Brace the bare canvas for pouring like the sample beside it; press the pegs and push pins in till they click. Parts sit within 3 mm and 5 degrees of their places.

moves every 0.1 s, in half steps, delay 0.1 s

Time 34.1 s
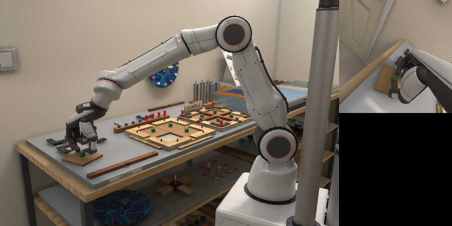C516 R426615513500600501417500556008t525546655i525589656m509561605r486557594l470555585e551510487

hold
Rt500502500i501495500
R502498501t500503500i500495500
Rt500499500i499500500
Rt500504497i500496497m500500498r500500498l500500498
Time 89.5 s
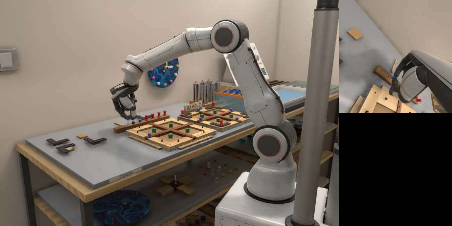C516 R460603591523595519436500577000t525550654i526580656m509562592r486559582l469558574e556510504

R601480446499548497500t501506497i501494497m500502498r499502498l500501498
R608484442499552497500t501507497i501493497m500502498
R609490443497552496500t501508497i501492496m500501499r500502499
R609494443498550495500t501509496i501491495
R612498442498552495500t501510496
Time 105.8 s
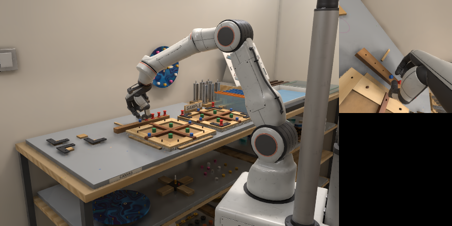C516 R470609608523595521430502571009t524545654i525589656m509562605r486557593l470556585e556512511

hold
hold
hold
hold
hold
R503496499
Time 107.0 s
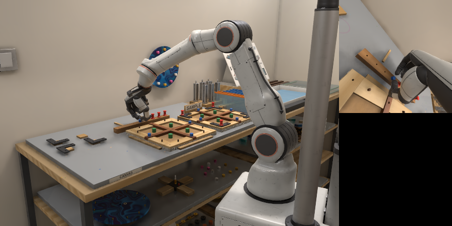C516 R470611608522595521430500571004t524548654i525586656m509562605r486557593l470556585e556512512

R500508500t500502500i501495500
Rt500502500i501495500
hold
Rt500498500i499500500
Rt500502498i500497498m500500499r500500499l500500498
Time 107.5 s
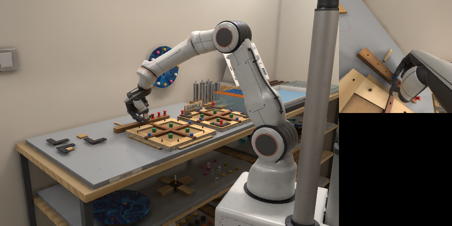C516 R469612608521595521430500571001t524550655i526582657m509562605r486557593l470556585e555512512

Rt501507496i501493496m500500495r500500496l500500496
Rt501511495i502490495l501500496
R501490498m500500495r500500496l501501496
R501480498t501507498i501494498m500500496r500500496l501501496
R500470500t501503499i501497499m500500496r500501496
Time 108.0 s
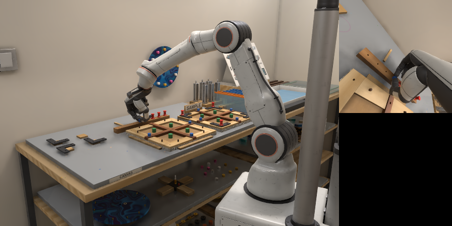C516 R469611608522595521430500571000t524551653i526580656m509562599r486557588l470557579e556512511

R505468498m500500496r500501496l501501497
R519468489m500500496r500501496l500501497
R535470480m500500496r500501496l500501497
R556478468499500497500t500505499i500496499m500500496r500501496l500501497
R569490461
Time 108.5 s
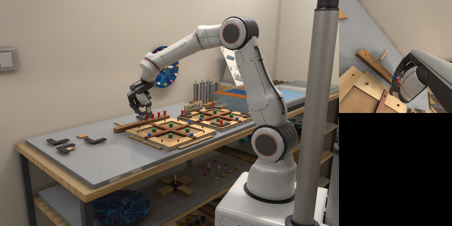C516 R476603604522595521430500571000t525551654i526581656m509562592r486559582l469558575e563508506

R556502468t500506498i500494498m500501497r499502498l500501498
R535510480498500499500t501507497i501493496m500502498
R516510490t501508497i501492496r499502499
Rt501504498i501496498m500501499r500502498l500500499
R501500498r500501499
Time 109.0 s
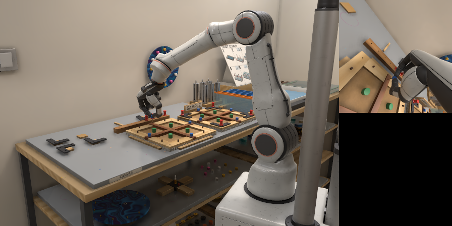C516 R485605599522595521430501571000t524551654i526580656m509564589r485561580l469559573e569505501

hold
R501500498498500499500
R501502498497500496500
R501504498498502495500
R501504498
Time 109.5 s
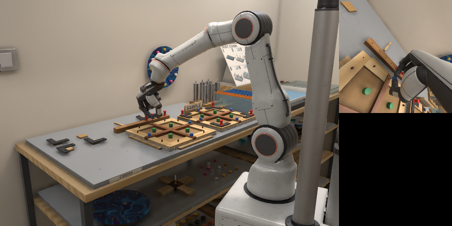C516 R485606599525595519430504572000t525551654i526580656m509564589r486561579l468559572e568506502

R501502498
R502504501
R502506501
R502508501
R503510499
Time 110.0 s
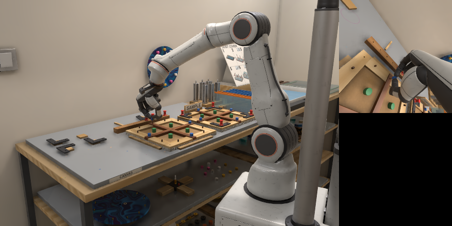C516 R485607599525595519431504572000t525551654i526580656m509564589r486561579l468559572e567506503

hold
R503502499498500499500
Rt501506498i501495498
Rt501507497i501494497
Rt501510496i501491496m500500501l501500501
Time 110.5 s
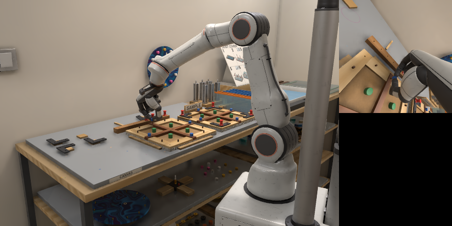C516 R485608599526595518431505572000t525551654i526580656m509564589r486561579l468559572e567506503

R501504498t503517492i503485492m500499502r500500501
R503510499t504524487i505478486
R503514499t504524487m499500500
R504518497i504476486m500501499r500500499
R504516497
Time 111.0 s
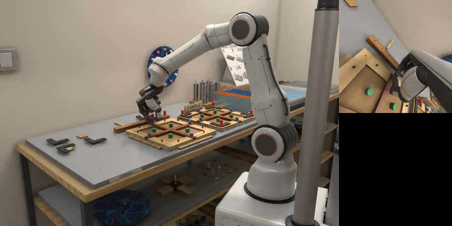C516 R485610599525595518431505572000t524552653i526580656m509564590r486561580l469559573e566507503

R505518498l500500499
R505524498
R507530499
R507530499
R508526497
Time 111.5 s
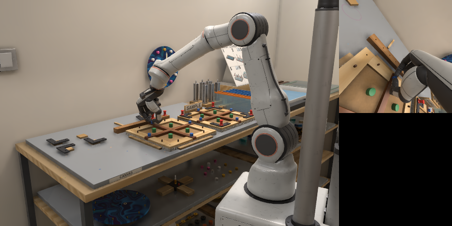C516 R485612599524595519430504572000t524552653i526580656m509564589r486561579l468559572e566507504

R505524498499500497500
R505520498
R504512497
R504504497
R503498499
R501496498
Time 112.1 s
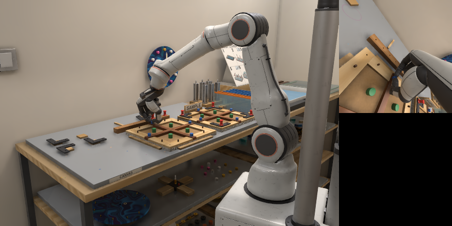C516 R485612599525595519430504572000t524552654i526580656m509564589r486561579l468559572e566507504

hold
R503496499
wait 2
R501498498t503519491i504482489
Rt501506497i501493497
Rt500499500i500501500
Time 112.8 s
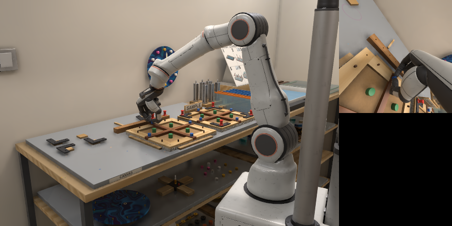C516 R485611599526595519430505572000t524552654i526580657m509564589r486561579l468559572e566507504

Rt500498500
R503490499t500498500i500502500
R499482497t500498500i500502500
R485474490499500502500t500495500i499507500m500499502r500499502l500499502
R463472479498500504500t500490500i499511499m500499508r500496505
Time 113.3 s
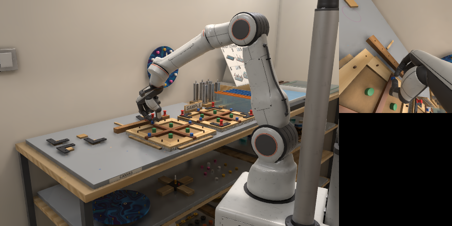C516 R483608598525595518430504572004t524548654i526584657m509564590r486560580l468559572e566506503

R435472465497500505500t500492500m500497511r500497509l501497507
R413478451495500506500m500498511r500499506l501499504
R396484443494500508500m499499508r500500504l502498508
R388490439493500510500r500500503
R388494439493500510500l501499506
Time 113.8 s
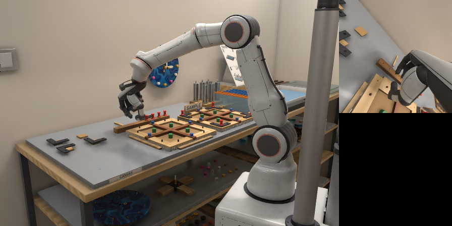C516 R458603585519597514430503572016t524540654i525593656m509561604r486557589l470556582e557509504

R389496440492500512500m500501501r500500503
R388498439492500512500r500500503
R388502439492500512500r500500503
R389506440494500512500m500500501
R390508442494500512500
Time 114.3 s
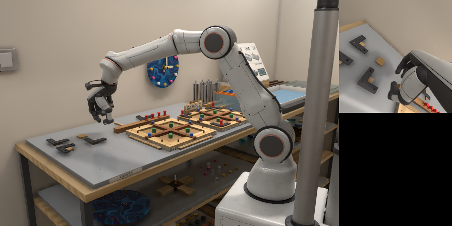C516 R427604568511599507431502572016t524540654i525593656m509562605r486557593l470555585e540518504

R388512441494498512500
R390516442494498512500
R399522447495500511500
R415526455495500511500
R444530469
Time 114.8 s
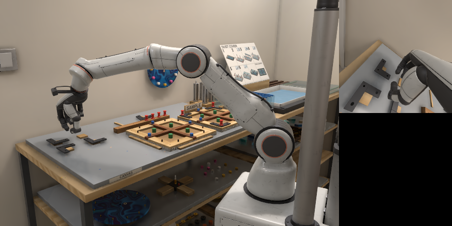C516 R398609553503600502430501572016t524540654i525593656m509562605r486557593l470555585e522534503

R471526486497500505500
R490512497
hold
hold
hold
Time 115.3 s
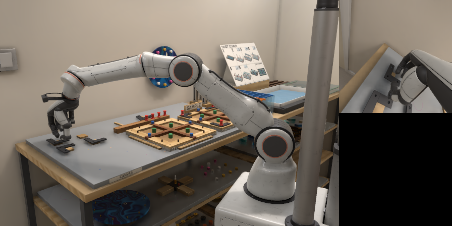C516 R393613551501600501430500572016t524540654i525593656m509562605r486557593l470555585e519537503

R502500501
hold
hold
R502498501
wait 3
R504504502t500503500i500498500
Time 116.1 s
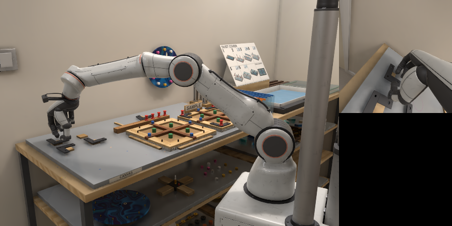C516 R393613551501600501430500572016t524540654i525593656m509562605r486557593l470555585e519537503

R504510502t500505500i500495500
R504512502
R502510501i500495500
Rt500502500i500495500
R502500501i500495500
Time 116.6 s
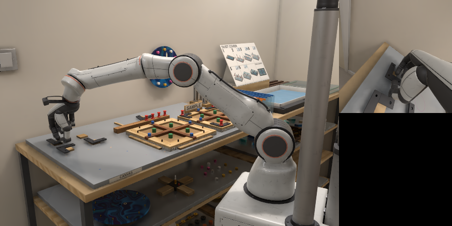C516 R393616551501600501430500572008t524545654i525588657m509562605r486557593l470555585e518538503

Rt500502500i500495500
Rt500503500i501495500
Rt500503500i501495500
R503496499t500501499i500498499
R503490499t501505497i501494496m500500497r500500497l500500497
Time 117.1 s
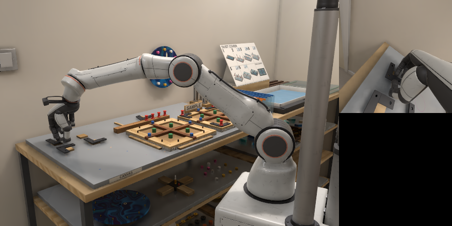C516 R393616551501600501430500572005t524546655i526583658m509562605r486557593l470555585e518538503

R506480501t502510495i502491494m500499495r500500496l501500496
R521466506500510500500t502511495i502490494r500500496l501501496
R541462512500524500500t502513495i502489495m500500495r500500496l501501496
R569466519500540500500t501513495m500500495r500500496l501501496
R592472526498554499500r500501496
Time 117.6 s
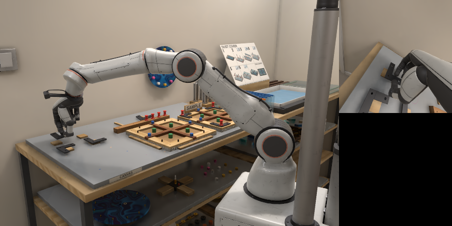C516 R402609553500600500443500583005t525546655i526583657m509561598r486557587l470557579e524531502

R603478532498562499500m500500496r500501496l500501497
R607484532498564499500m500500496r500501496l500501497
R610490531499566497500
R609492533500566496500m500501496r499501497l500501497
R611496534500566496500
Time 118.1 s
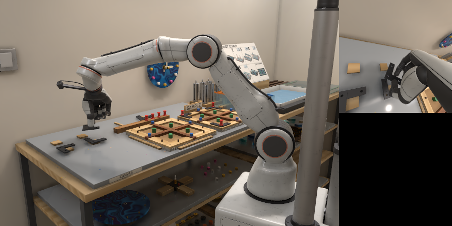C516 R429605561497600499499501600004t524547655i526583657m509561592r486558582l470558574e534521500

R612498532499566497500
R610502531499566497500m500502498r500502498l500501499
R607504532497564496500
R600510528497560496500
R589512527500552496500
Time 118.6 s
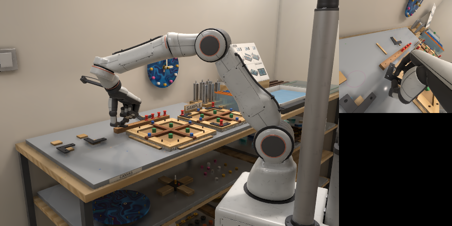C516 R458606569495600499555503583006t524547655i526583657m509564589r486560579l469560572e540518503

R564518519500538496500
R539518511499524497500
R521512504499512497500
hold
hold
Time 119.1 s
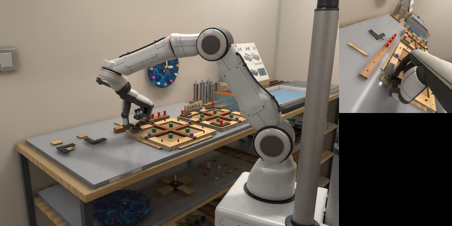C516 R467609572496600500571503570006t524547655i526583657m509564589r486560579l469560572e541518505

R502500501501500498500
hold
R503498499500502500500
R501500498504508502500
R501504498509514505500
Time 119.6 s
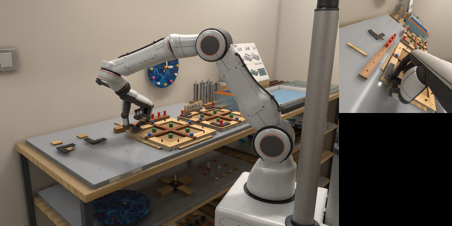C516 R467610572496600501573502568006t524547655i526583657m509564589r486560579l469560572e540518505

R501504498508512502500
R503502499
R502506501500500500500
R503510499
R503510499
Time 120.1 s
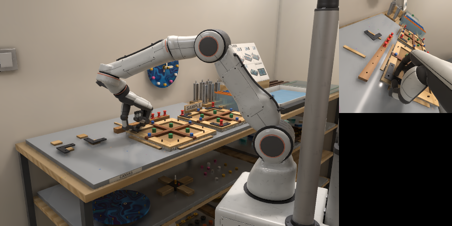C516 R467612572496600505576500565006t524547655i526583657m509564589r486560579l469560572e539519505

R502508501
hold
hold
Rt503512494r499501500
hold
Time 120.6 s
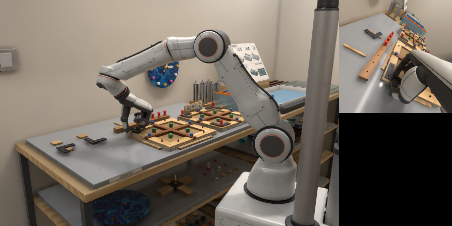C516 R467613572496600505576500565006t524547655i526583657m509564589r486560579l469560572e539519505

hold
hold
R503498499
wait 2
R503496499t501506497i500494497
Rt501500500i500499500
R503496499t500499500i500501500
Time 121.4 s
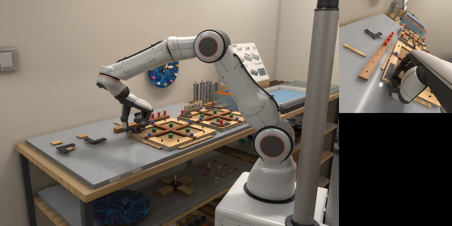C516 R467613572496600505576500565006t525546655i526583657m509564589r485561580l469560572e539519505

R503496499t500498500i501502500
R502488501t500497500i500503500
R500482500500498500500t500494500i499508500m500498506r500499502l501497503
R490478493500490500500t499495500i498508500m500499508r500497509l500498504
R474476485500480500500m500499508r500499507l501497508
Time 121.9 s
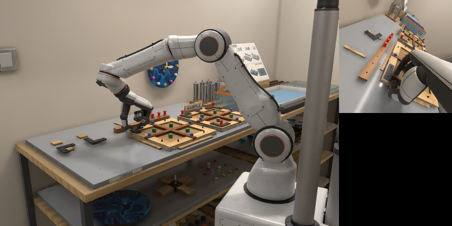C516 R466610571496600505574500567014t525541655i525591657m509562594r486559583l469557575e540518504

R454478475498466499500m500500509r500499504l500500505
R439484465498454499500i500500499m500499508r500500503l501499503
R430488458498446499500r500500503l501500502
R424490455500442500500t500501500m500500503r500500503l501500502
R420494455500440500500r500500503l501500502
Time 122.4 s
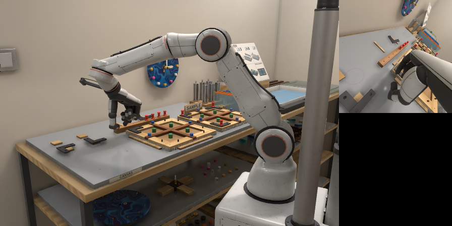C516 R449606562497600502539500592016t524540655i525593656m509562604r486559590l469556581e539518499

R420496455500438500500r500500503l500500503
R420500455500438500500m500500501
R421500456500438500500r500499502l500499502
R420502455499438502500l501499501
R421504453499440502500r500499501
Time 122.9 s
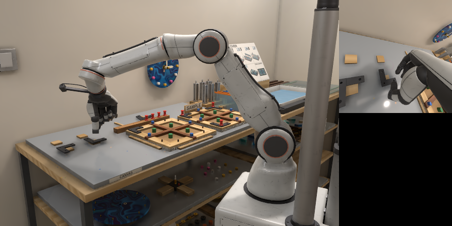C516 R427606550500600500482500598015t524540655i525593656m509562605r486558593l469555585e536519496

R421508453499440502500
R421512456501440503500
R429514462501446503500
R441518466499454502500
R458520477498468504500
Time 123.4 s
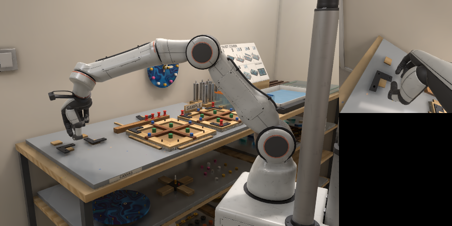C516 R407610539503600501436501577015t524540655i525593656m509562605r486557594l470555585e530524496

R476522486500480504500
R492514494
R500504500498498504500
hold
R502498501
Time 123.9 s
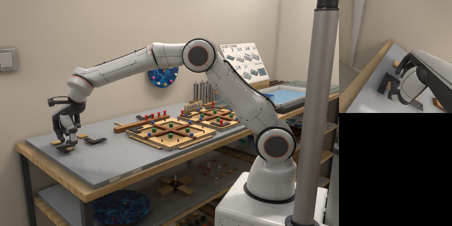C516 R404613537501600501429500571015t524540655i525593656m509562605r486557594l470555585e529525496

Rt500503500i500497500
R502504501t500505500i500495500
R504510502
R504514502i500495500
R502510501t500502500i500495500
Rt500502500i500495500
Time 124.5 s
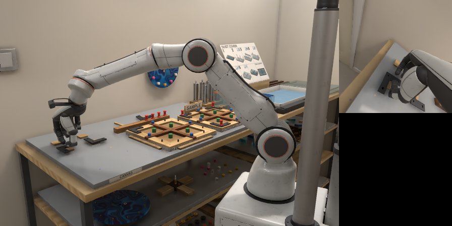C516 R404616537501600501429500571008t524545655i525587657m509562605r486557594l470555585e528525497

Rt500503500i501495500
R504498500t500503500i501495500
Rt500499499i500499499
Rt501504497i501496497m500500498r500500499l500501498
R502498501t501508495i501492495m500499495r500500496l501500496
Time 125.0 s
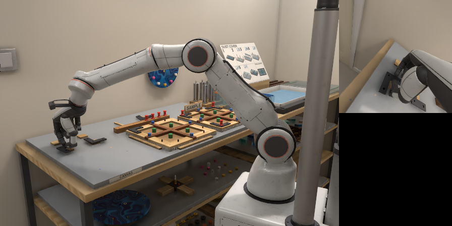C516 R404616537501600501429500571005t524546655i526583657m509562605r486557594l470555585e528525496

R502488501t502512495i502490495l501501496
R505476503m500500495r500500496l501501496
R519464512499506502500i502489495m500500495r500500496l501501496
R538458526499516502500t501512495r500501496
R566460547498526499500m500500496r500501496l500501497
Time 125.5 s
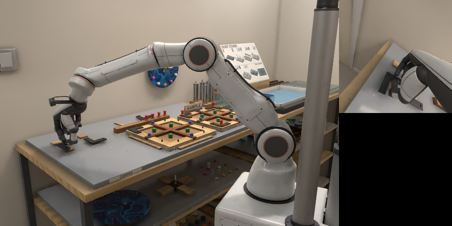C516 R406611539500600501432499573005t525546655i526583657m509561598r486557588l470557579e532522496

R587464564498536499500m500500496r500501496l500501497
R599472575498542499500
R606480578499544497500m500500496r500501496l500501497
R610484580499546497500
R611486578501546498500m500501497r499501497l500501498
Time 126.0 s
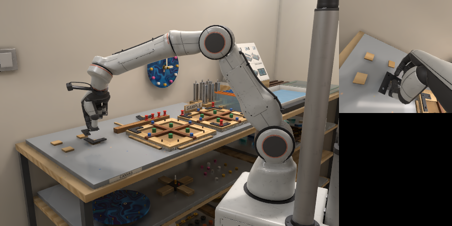C516 R431604556499600499462501593005t524546655i526583657m509561592r486559582l469558574e546514498

R611490578501546498500
R608494579500544496500m500502499r499502498l500501499
R610496580500546496500
R607496576499546497500
R609498577501546498500
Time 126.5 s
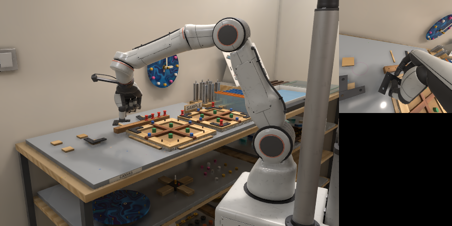C516 R460602577498600498504502600006t524546655i526583657m509563590r485560579l469560572e555510501

R611500581501546498500
R610504580499546497500
R608504579499546497500
R611508578501546498500
R608512575501544498500
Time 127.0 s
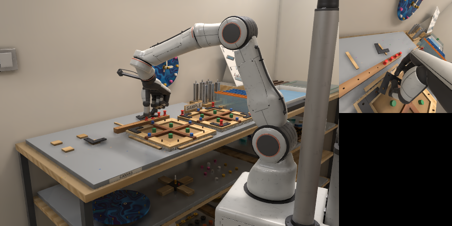C516 R489602598496600498545503589006t524546655i526583657m509563590r485560579l469560572e560509507

R599518570502542496500
R584522560502536496500
R560524541501524498500
R535524524501514498500
R515514510
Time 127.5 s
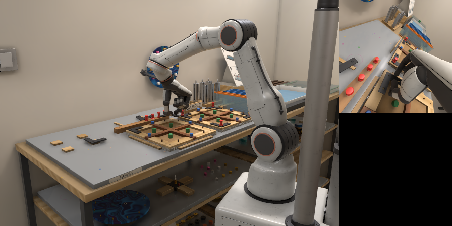C516 R510608613496600499570504571006t524546655i526583657m509563590r485560579l469560572e560512514

R504504502
hold
hold
hold
R501500498503504499500
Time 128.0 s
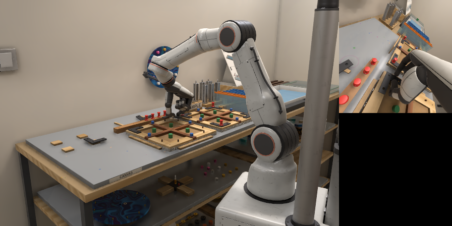C516 R511609614497600500571502570006t524546655i526583657m509563590r485560579l469560572e559512515

R501504498503508499500
hold
R501502498
R501506498
R501510498
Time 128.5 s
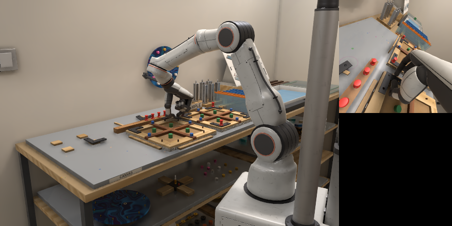C516 R511610614497600501574501568006t524546655i526583657m509563590r485560579l469560572e558513516

R501510498
R503508499
hold
hold
hold
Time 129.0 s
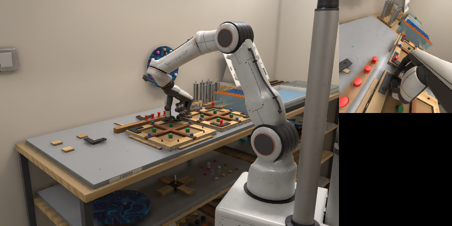C516 R511613614497600501574501568006t524546655i526583657m509563590r485560579l469560572e558513516

Rt501506498i501494498
R501496498t500500499i500499500
Rt500499500i500501500
R501494498t500498500i500502500
R500488500t500497500i500503500
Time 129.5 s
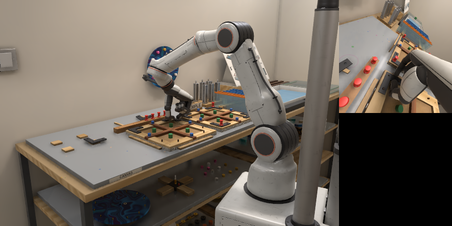C516 R511612614497600501574501568007t524545655i526584657m509563590r485560579l469560572e558513516

R499482497500498500500t500494500i499508500m500499506r500500504l501497503
R491478491500490500500i499508500m500499508r500498505l500498504
R479474483500478500500t500497500m500500508r500498510l501497508
R464474473500462500500m500500509r500498508l501499505
R453478465500448500500m500499508r500500505
